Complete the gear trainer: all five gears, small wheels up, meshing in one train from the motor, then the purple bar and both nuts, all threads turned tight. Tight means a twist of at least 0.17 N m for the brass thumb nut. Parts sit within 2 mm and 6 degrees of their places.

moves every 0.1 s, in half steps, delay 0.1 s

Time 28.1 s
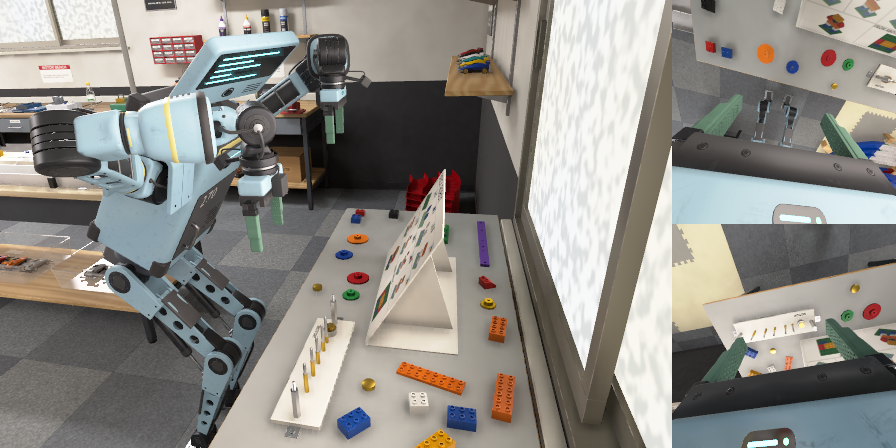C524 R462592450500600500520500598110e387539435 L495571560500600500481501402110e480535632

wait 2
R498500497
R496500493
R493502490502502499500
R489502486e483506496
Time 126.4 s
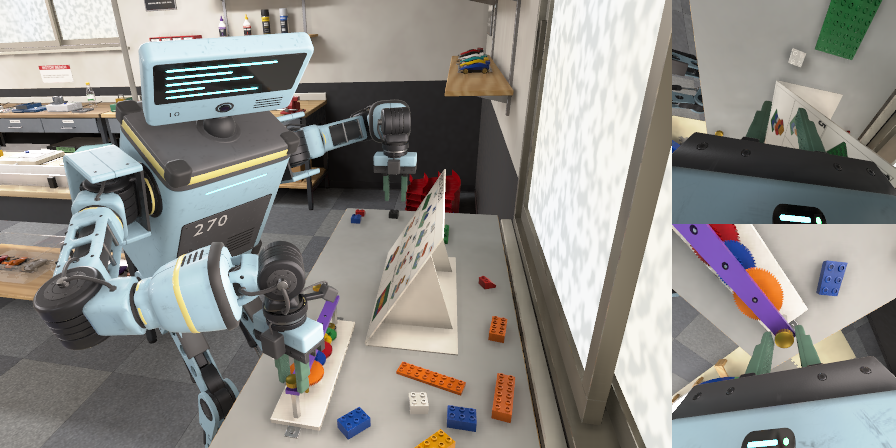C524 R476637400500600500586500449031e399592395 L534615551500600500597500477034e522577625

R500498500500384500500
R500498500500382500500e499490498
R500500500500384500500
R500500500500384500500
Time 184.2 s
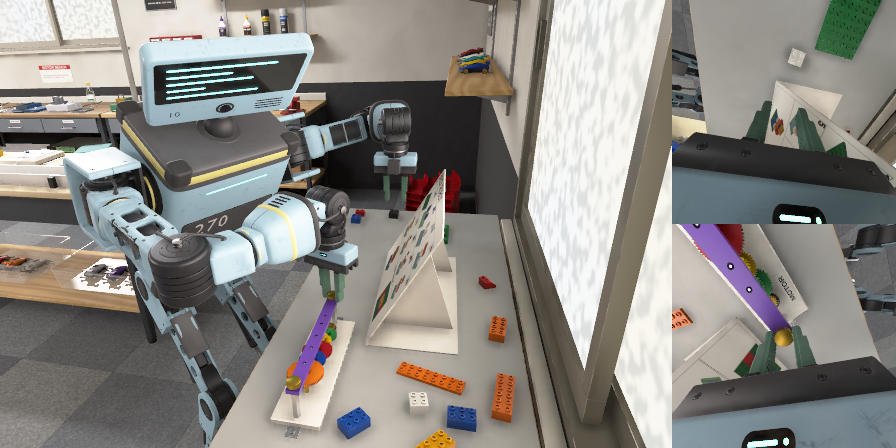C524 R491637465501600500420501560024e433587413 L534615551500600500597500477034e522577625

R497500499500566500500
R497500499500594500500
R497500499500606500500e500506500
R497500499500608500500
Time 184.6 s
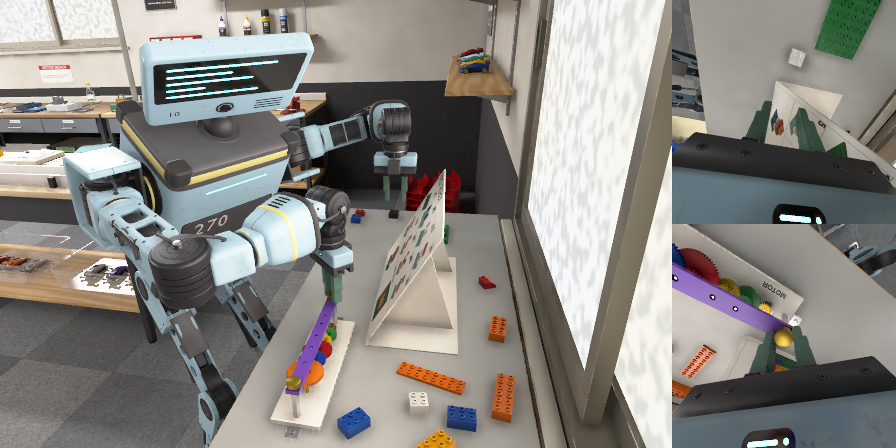C524 R491637465501600499459501591024e433588414 L534615551500600500597500477034e522577625

R496500500502610499500
R500500500500476500500
hold
hold
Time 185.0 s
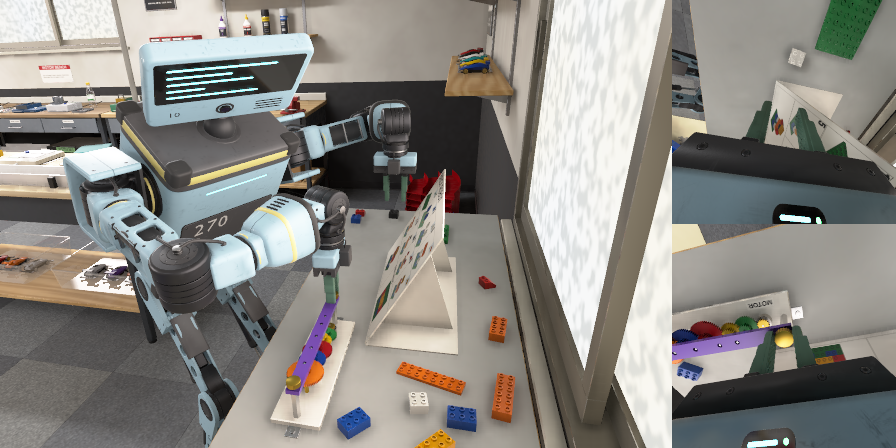C524 R491637465501600500508500600024e433590414 L534615551500600500597500477034e522577625

hold
hold
R502500499500520500500
R503500501500538500500e500496500
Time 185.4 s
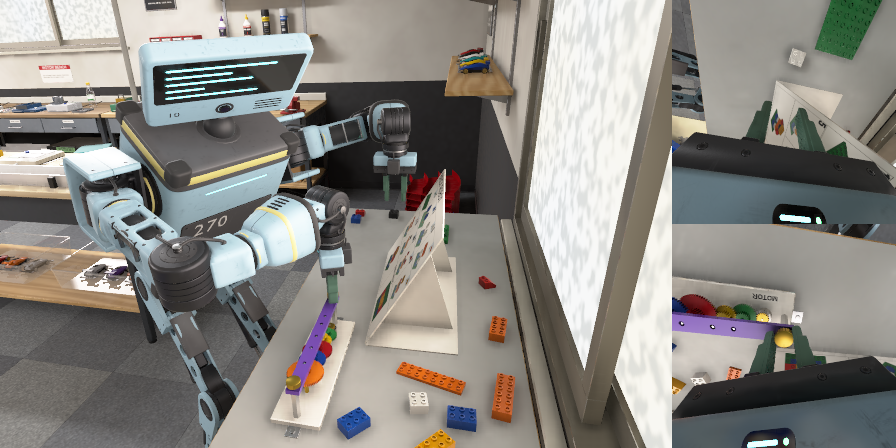C524 R491637465500600500487500599024e433589414 L534615551500600500597500477034e522577625

R503500501499528498500
R503500501499512498500
R502500499500504500500
hold
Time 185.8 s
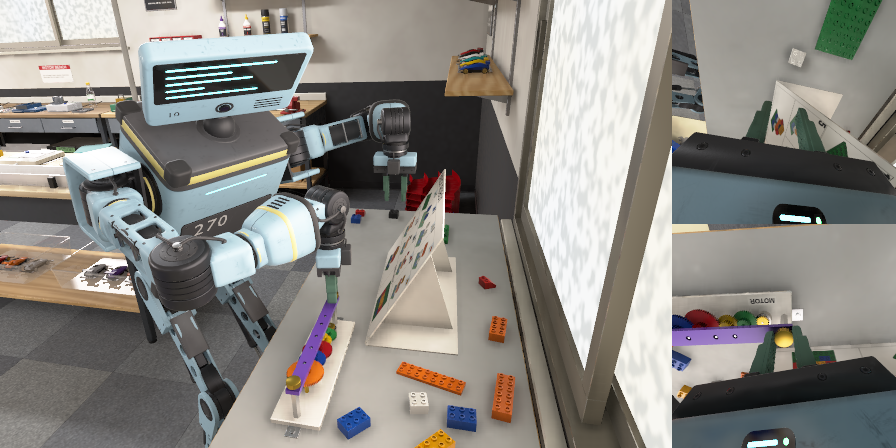C524 R491637465500600499505501600024e434589414 L534615551500600500597500477034e522577625

hold
R501500502500490500510
R501498502500480500507
R500498500500478500500
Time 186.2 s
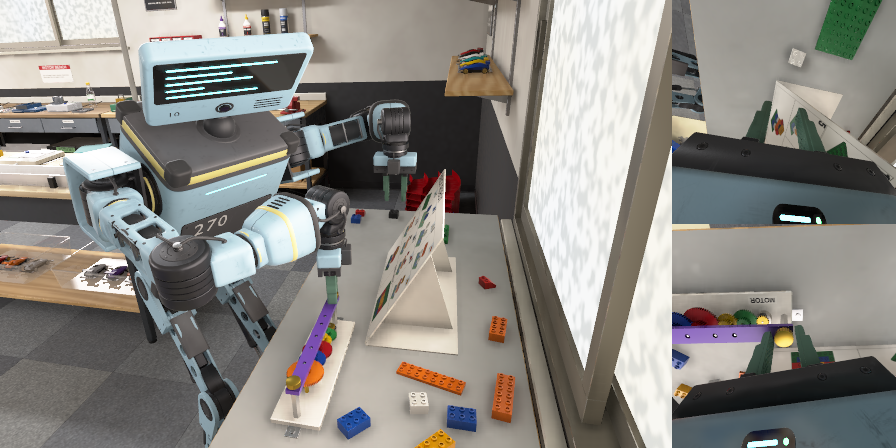C524 R491637465500600499500501600034e434589414 L534615551500600500597500477034e522577625

R500500500500478500500
R500500500500476500500
R500500500500482500479
R500500500500518500500
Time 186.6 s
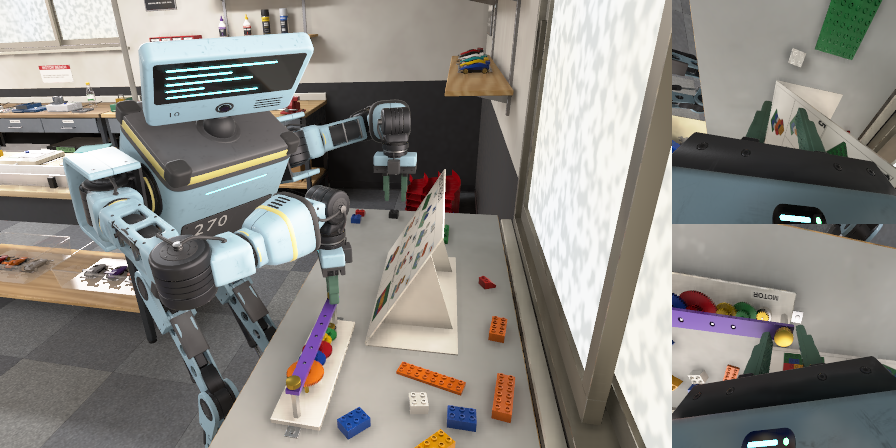C524 R491637465501600499483501598034e434589414 L534615551500600500597500477034e522577625

R500500500500558500500
R500500500502586499500
R500500500500486500500
hold
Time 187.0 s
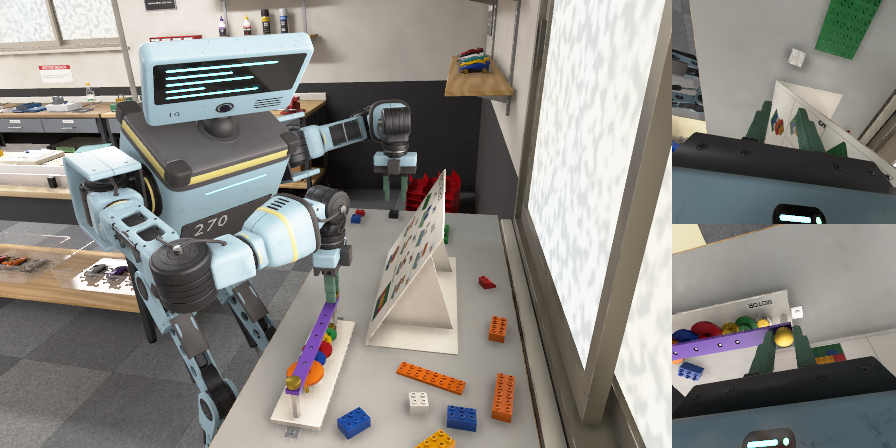C524 R491637465501600499519500598025e433590414 L534615551500600500597500477034e522577625

hold
hold
hold
R500500500500520500500
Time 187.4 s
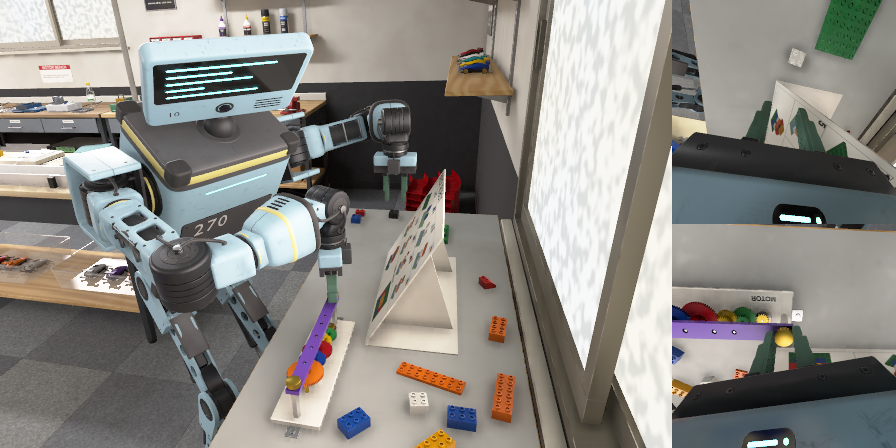C524 R491637465500600499496501600024e433590414 L534615551500600500597500477034e522577625

R500500500500536500500e500498500
R500500500500528500500
hold
hold
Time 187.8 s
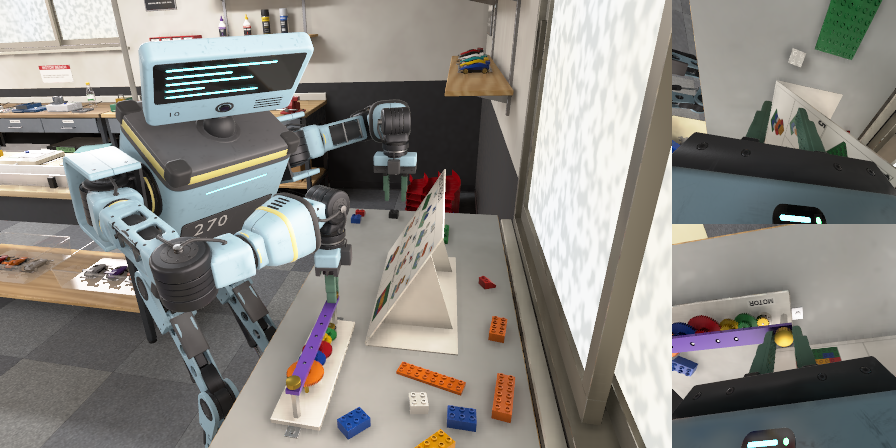C524 R491637465500600499513501599024e434590414 L534615551500600500597500477034e522577625

R500500500500502500514
hold
hold
hold
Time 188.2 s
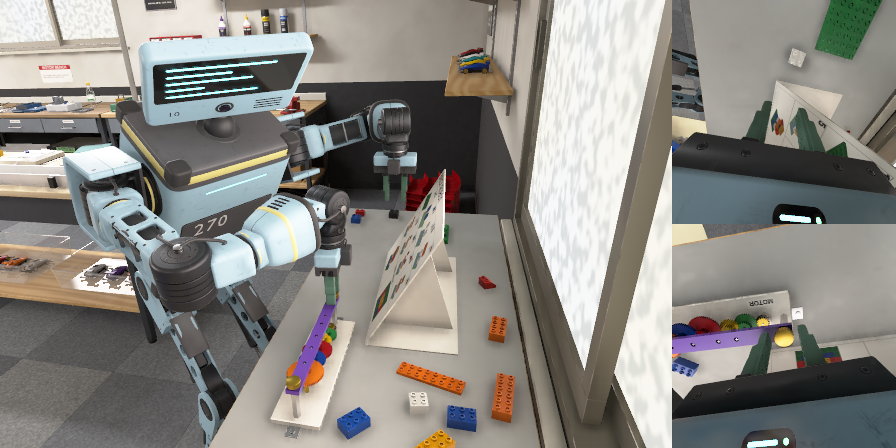C524 R491637465500600499513501599038e434590414 L534615551500600500597500477034e522577625

R498496501
R496474505
R488450510
R473428525e502448496
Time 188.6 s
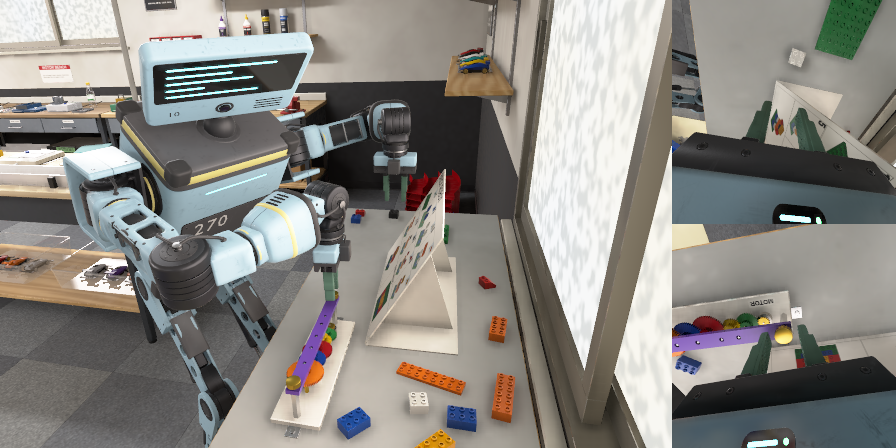C524 R490633466500600499514501599038e434589414 L534615551500600500597500477034e522577625

R462416537e503426498
R458422542e504428502
R458438539501500502500e499432503
R467454531e497448502
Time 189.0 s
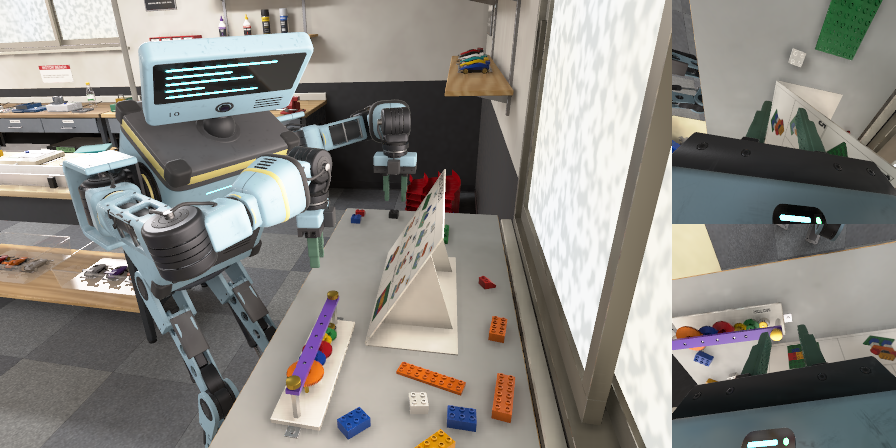C524 R482617473501600499514501599038e434575414 L534615551500600500597500477034e522577625

R477470520 Le500500500
R489486509
R497498502
hold
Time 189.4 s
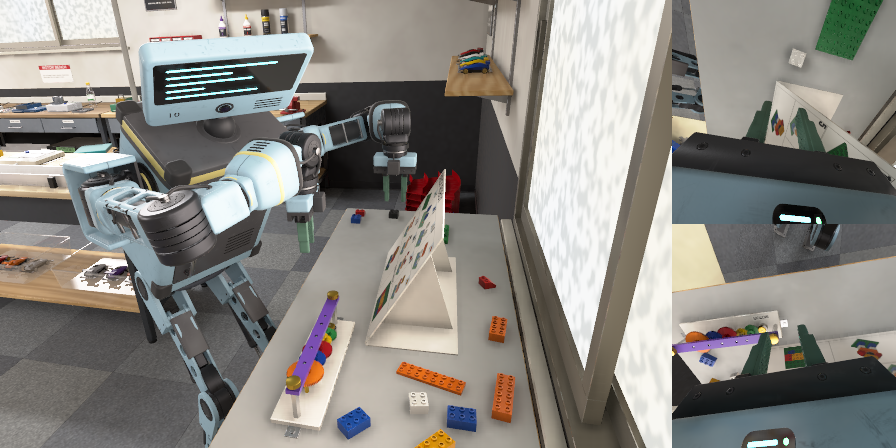C524 R478611477500600499514501599038e434569414 L534615551500600500597500477034e522577625

hold
hold
hold
hold
